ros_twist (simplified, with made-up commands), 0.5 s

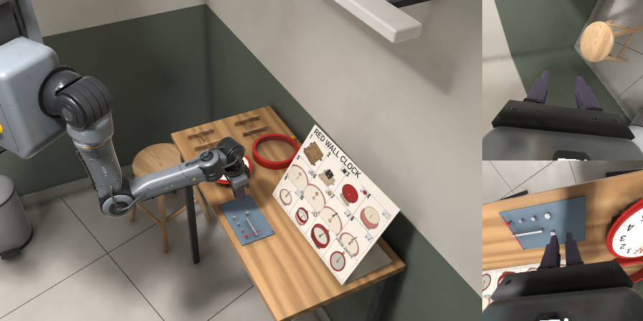R 378 -464 80, 11 -8 -99, 53 85 -1, 16. L 416 227 129, 82 2 -57, -57 20 -80, 50. Base. Camera -573 -1083 1279, 62 40 -68, 54 -84 0

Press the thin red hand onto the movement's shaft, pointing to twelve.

right_twist: {linear: {x: -0.143, y: -0.138, z: -0.024}, angular: {x: -0.02, y: 0.00, z: 0.00}}
right_gripper: {position: 0.016}
left_twist: {linear: {x: 0.000, y: 0.000, z: 0.000}, angular: {x: 0.00, y: 0.00, z: 0.00}}
left_gripper: {position: 0.050}
cmd_vel: {linear: {x: 0.000, y: 0.000}, angular: {z: 0.000}}
